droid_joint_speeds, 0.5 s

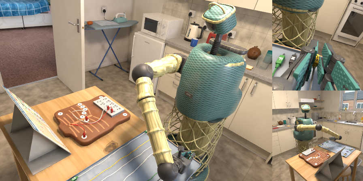R joints 101 -11 53 72 -3 -98 52, 517 270 79, -94 -7 -33, -8 100 0, 11. Torso joints 513. Base. Camera 1241 535 846, -61 -60 -51, -75 65 12

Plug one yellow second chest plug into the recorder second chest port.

[0.55, 0.09, 0.14, 0.27, -0.12, 0.23, 0.09, 1.00, 0.000, 0.000, 0.000, 0.000]
